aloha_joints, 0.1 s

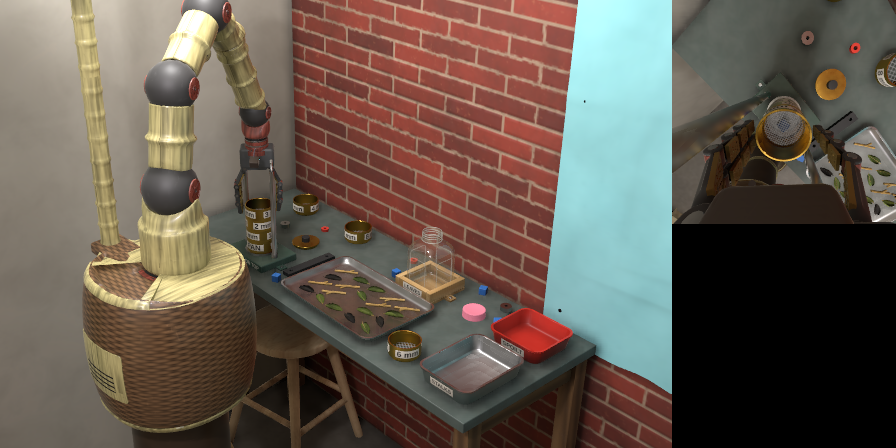R joints -29 12 36 100 0 32 -19, 469 244 922, 1 0 -100, 75 -66 0, 92. Torso joints 260. Base. Camera -989 -1632 2046, 61 65 -45, 73 -68 0
[-0.507, 0.206, 0.631, 1.741, -0.001, 0.553, -0.339, 0.70, 0.260, 0.000, 0.000, 0.000]

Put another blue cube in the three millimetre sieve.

[-0.508, 0.188, 0.619, 1.747, -0.001, 0.576, -0.339, 0.70, 0.260, 0.000, 0.000, 0.000]
